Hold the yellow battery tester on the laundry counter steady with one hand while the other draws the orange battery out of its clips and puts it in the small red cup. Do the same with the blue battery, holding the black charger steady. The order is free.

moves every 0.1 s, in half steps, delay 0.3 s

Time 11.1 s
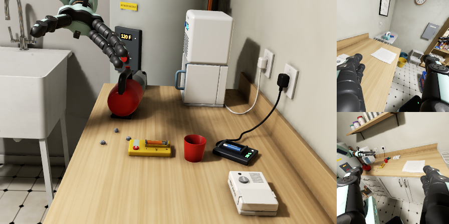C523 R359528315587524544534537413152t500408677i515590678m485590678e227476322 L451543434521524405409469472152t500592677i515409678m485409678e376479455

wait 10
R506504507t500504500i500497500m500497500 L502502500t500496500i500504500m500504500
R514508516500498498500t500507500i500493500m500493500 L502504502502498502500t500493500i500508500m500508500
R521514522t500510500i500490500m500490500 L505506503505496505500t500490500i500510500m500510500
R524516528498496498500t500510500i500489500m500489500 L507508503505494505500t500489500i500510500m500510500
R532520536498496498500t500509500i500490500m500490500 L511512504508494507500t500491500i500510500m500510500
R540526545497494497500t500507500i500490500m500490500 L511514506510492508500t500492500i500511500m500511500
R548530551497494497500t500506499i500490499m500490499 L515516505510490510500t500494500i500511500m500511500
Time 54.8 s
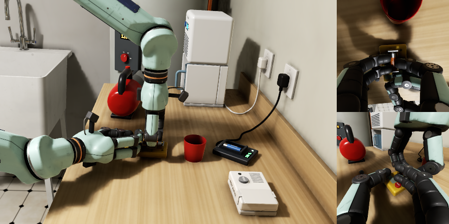C523 R478608452561517577578500438007t500484677i515514678m485513677e363560361 L493611452500600500496500400006t500515659i515486660m485486660e414503448

L502494500t500478483i500517490m500517490
L502494500
hold
Rm500514505
hold
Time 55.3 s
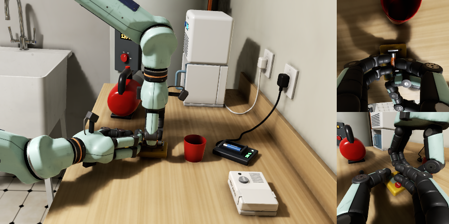C523 R478608452561517577578500438007t500484677i515514678m485514677e363560361 L493610452500600500496500400006t500515660i515487660m485487660e413502448

hold
L502496502
L502494502
Rm500515506 L502492502
L502492500
L502492500
Rm500515505 L502494502
L504496501t500477482
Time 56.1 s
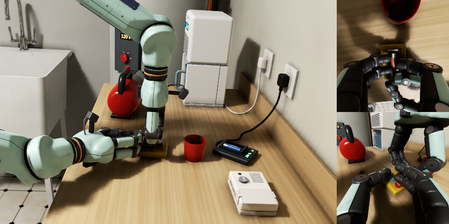C523 R478608452561517577578500438007t500484677i515514678m485514678e363560361 L493609452500600500496500400006t500515660i515487660m485487660e413502448

L504496501
hold
hold
Rm500515505 L502504502
hold
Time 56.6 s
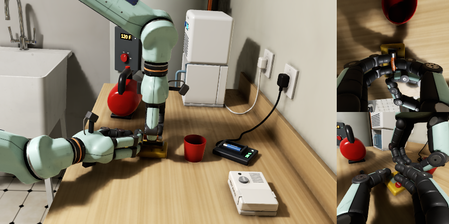C523 R478608452561517577578500438008t500484677i515514678m485514678e363560361 L493607452500600500496500400006t500515660i515487660m485487660e412501448

hold
Rm500516505
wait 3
Rm500516504 Le500502508
Le498506519
Le497508523
Le497508523
L504504501t500477481i500517491m500517491e497506523
Le499508523
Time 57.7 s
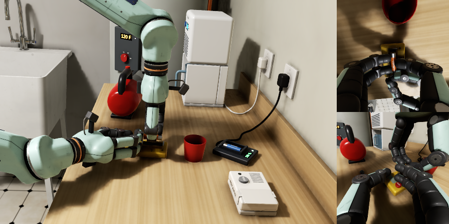C523 R478608452561517577579500438008t500484677i515514678m485515678e363560361 L493606452500600500496500400006t500515660i515487660m485487660e412501449

Le497508523
Le497510523
Rm500515505 Le497510523
Le497512523
Le497512523
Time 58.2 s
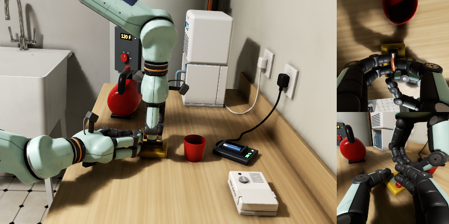C523 R478608452561517577578500438008t500484677i515514678m485515678e363560361 L493607452500600500496500400006t500515659i515486661m485486661e411503456

Le497512525
Le499514525
Rm500515506 Le499516525
Le497516525
Le499516525
